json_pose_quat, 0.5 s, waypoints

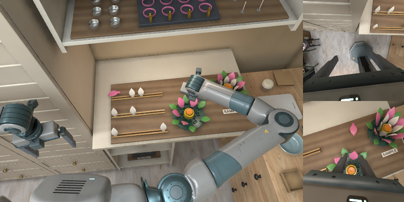R 519 -508 105, 27 -20 -94, -61 -79 -1, 49. L 343 139 322, 0 0 -100, 0 -100 0, 128. Base. Camera -17 -174 1120, 50 -10 -86, -26 -97 -4
{"right": {"position": [0.519, -0.508, 0.105], "rotation": [0.050, 0.932, -0.321, 0.163], "gripper": 0.049}, "left": {"position": [0.343, 0.139, 0.322], "rotation": [0.001, -1.000, 0.000, 0.001], "gripper": 0.128}, "base": [0.000, 0.000, 0.000]}

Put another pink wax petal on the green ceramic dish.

{"right": {"position": [0.621, -0.571, 0.080], "rotation": [0.057, 0.934, -0.215, 0.279]}, "left": {"position": [0.344, 0.139, 0.322], "rotation": [0.000, -1.000, 0.000, 0.000]}}
